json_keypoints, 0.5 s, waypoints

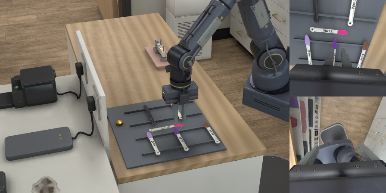R 251 -169 281, 0 0 -100, -31 -95 0, 110. L 160 593 78, 0 0 -100, -54 -84 0, 18. Base. Camera -667 1672 1000, 57 -63 -53, -75 -66 -2
{"right": {"points": [251.2, -169.6, 401.1, 270.8, -107.2, 281.3, 230.9, -231.0, 280.9]}, "left": {"points": [159.6, 593.5, 198.4, 149.3, 577.3, 78.4, 169.9, 609.5, 78.3]}, "base": [0.0, 0.0, 0.000]}

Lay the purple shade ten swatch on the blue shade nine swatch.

{"right": {"points": [251.0, -168.7, 401.2, 270.5, -106.5, 281.4, 230.7, -230.3, 281.1]}, "left": {"points": [109.3, 641.3, 170.8, 98.8, 625.4, 50.8, 119.5, 657.6, 50.9]}}
